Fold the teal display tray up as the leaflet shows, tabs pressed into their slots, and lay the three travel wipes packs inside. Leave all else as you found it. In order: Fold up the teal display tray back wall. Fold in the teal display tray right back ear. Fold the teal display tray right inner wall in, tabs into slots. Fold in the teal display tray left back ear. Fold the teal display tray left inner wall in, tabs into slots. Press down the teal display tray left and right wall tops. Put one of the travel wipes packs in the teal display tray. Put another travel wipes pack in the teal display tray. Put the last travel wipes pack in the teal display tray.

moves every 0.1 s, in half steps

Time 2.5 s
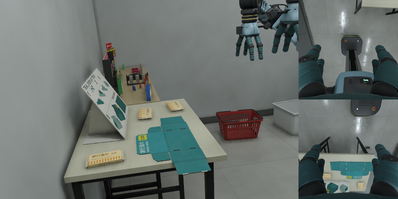C518 R602549518500600500512500401112t519434631i519566631m481566631r481434631e651515573 L604534435500600500488500599112t519566631i519434631m481434631r481566631e656495381

R502444500e500446498 L504446498e498448502
R502446498e498448500 L504448500e500448502
R504448498e498448500 L502450500e498448500
R504454498e498448502 L502452498e498448498
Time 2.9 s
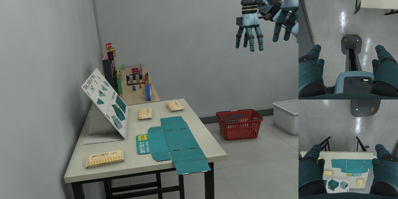C518 R602540518500600500512500401112t519434631i519566631m481566631r481434631e651506573 L604525435500600500488500599112t519566631i519434631m481434631r481566631e656486381

R504460498e500452502 L502460498e498452496
R502472498e498466502 L502472498e498464498
Re498480500
R502492498
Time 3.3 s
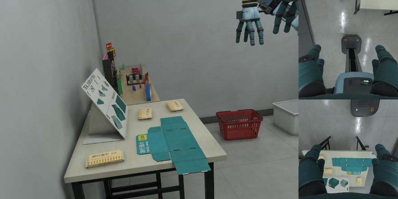C518 R602535518500600500512500401112t519434631i519566631m481566631r481434631e651499574 L604520435500600500488500599112t519566631i519434631m481434631r481566631e656480381

hold
hold
L504496498
hold
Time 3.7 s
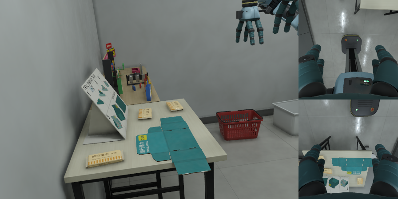C518 R602534518500600500512500401112t519434631i519566631m481566631r481434631e651499574 L604520435500600500488500599112t519566631i519434631m481434631r481566631e656480381

hold
B501499500
B505495500
B511490499
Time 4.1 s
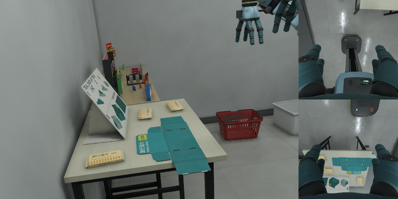C518 R602534518500600500512500401112t519434631i519566631m481566631r481434631e650499574 L604520435500600500488500599112t519566631i519434631m481434631r481566631e655480381

B519483499
R496502506 B525477498
B531472498
B536467497
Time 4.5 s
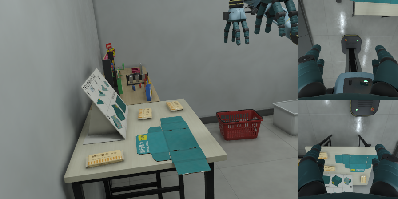C518 R589534528500600500511500401112t519434631i519566631m481566631r481434631e640499582 L590520445500600500489500599112t519566631i519434631m481434631r481566631e644480389

B541463497
B545459497
B548456497
B551453497
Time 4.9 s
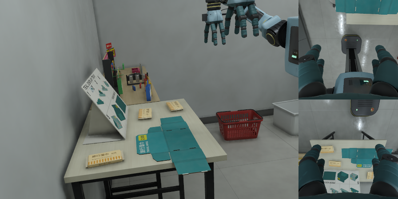C518 R572534542500600500510500401112t519434631i519566631m481566631r481434631e621499597 L573520458500600500489500599112t519566631i519434631m481434631r481566631e624480404

B553451497
B554450496
B554450496
B554451496
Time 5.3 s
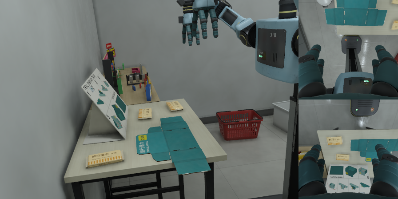C518 R545535564500600500509500400112t519434631i519566631m481566631r481434631e598499616 L545520481500600500491500600112t519566631i519434631m481434631r481566631e599480423

B552452497
B550454497
B547457497
B543460497
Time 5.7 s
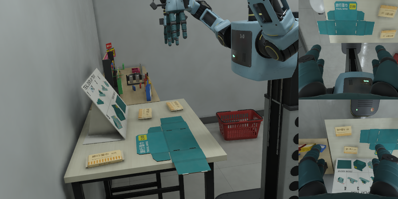C518 R523535582500600500508500400112t519434631i519566631m481566631r481434631e576499633 L522520498500600500492500600112t519566631i519434631m481434631r481566631e575479440

B539464497
B534469498
B528474498
B522480498
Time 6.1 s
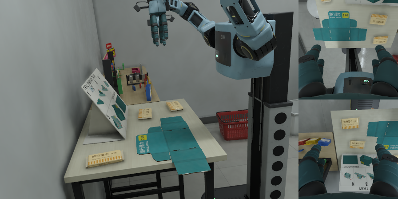C518 R509535594500600500508500400112t519434631i519566631m481566631r481434631e562499646 L507520510500600500492500600112t519566631i519434631m481434631r481566631e559479452

B516486499
B509492500
hold
hold
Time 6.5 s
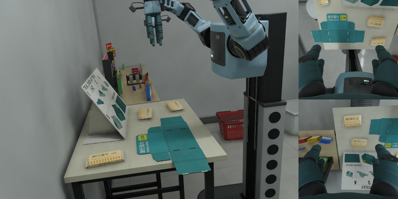C518 R506534596500600500508500400112t519434631i519566631m481566631r481434631e557499650 L504520513500600500492500600112t519566631i519434631m481434631r481566631e555479456

hold
hold
hold
hold
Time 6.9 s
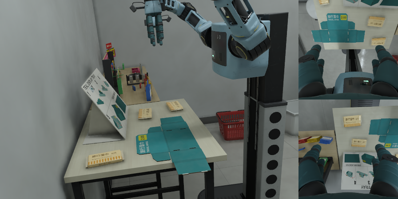C518 R506534596500600500508500400112t519434631i519566631m481566631r481434631e557499650 L504520513500600500492500600112t519566631i519434631m481434631r481566631e554480457

hold
hold
hold
hold
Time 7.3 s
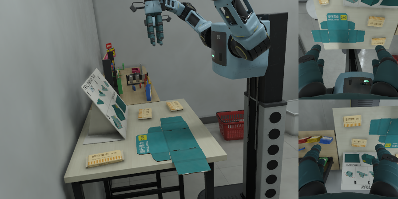C518 R506534596500600500508500400112t519434631i519566631m481566631r481434631e557499650 L505520513500600500492500600112t519566631i519434631m481434631r481566631e554479457

hold
hold
hold
hold
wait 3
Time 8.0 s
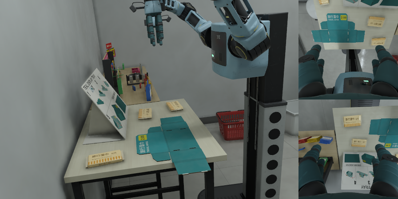C518 R506534596500600500508500400112t519434631i519566631m481566631r481434631e557499650 L504520513500600500492500600112t519566631i519434631m481434631r481566631e554479457

hold
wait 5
R508516478500480502500t500503500i500497500m500497500r500503500e486510500 L500518492500490498500t500497500i500504500m500504500r500496500
R514532458500458504500t500512500i500488500m500488500r500512500e478514498 L496540488500480496500t500488500i500512500m500512500r500488500
R521552434500436508500 L492562480500470494500t500488500i500512500m500512500r500488500
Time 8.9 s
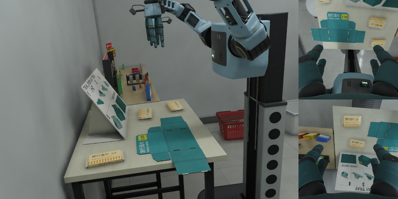C518 R507538592499600500521500402101t519442632i519559632m481559632r481441632e556500650 L504524512502600500486500599102t519559631i519441632m481441632r481559631e554480456

R523562420502424508500t500511500i500489500m500489500r500511500 L490574476500464494500t500489500i500511500m500511500r500489500
R525568412502420510500t500510499i500490499m500490499r500510499 L490582472500460494500t500489500i500511500m500511500r500489500
R527570408502418510500t500504501i500495501m500495501r500505501 L490586470500458494500t500489496i500511498m500511498r500489498
R529570406502416510500t500516500i500476500m500476500r500524500 L490590468498458494500t500489491i500511493m500511493r500489493e488518484
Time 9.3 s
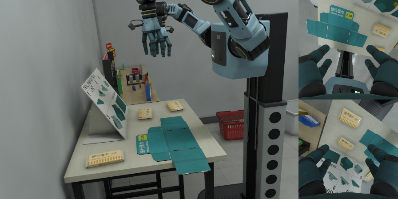C518 R511549578493600500562504422081t519452632i519549632m481549632r481451632e550500646 L502537508506600500464502593074t519544629i519454631m481454631r481546631e552483452

R529572406504416508500t500504500i500494500m500494500r500506500 L488592468498458492500t500484484i500512487m500512487r500487487e486518488
R529572404506416508500t500516499i500477498m500477498r500523498 L488592468498458492500t500485484i500516483m500516483r500484483
R529572404506416510500t500495499i500507499m500507499r500493499e443482432 L488592468498458494500t500489488i500513485m500513485r500487485e476528484
R529574402506418510500i500509499m500509499r500491499e441484422 L488592468496460494500t500501500i500503498m500503498r500498498e470544476
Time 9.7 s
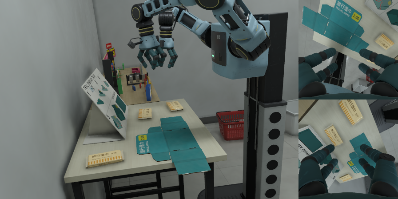C518 R514560564489599500589510455054t519463631i519533632m481533632r481467632e541497637 L500551503510600501445505583043t519528613i519469616m481469616r481530616e550486450

R529574404508418510500t500491500 L488592466496460494500t500492496i500514494m500514494r500487494e466554470
R529574404510418510500 L488592468496460494500t500497499i500503499m500503499r500497499e466558472
R529572404510418510500 L488592468496458494500t500490493i500514492m500514492r500486492e466560474
R529572404512416510500 L488592470494458492500t500502500i500497498m500497498r500503498e468558480
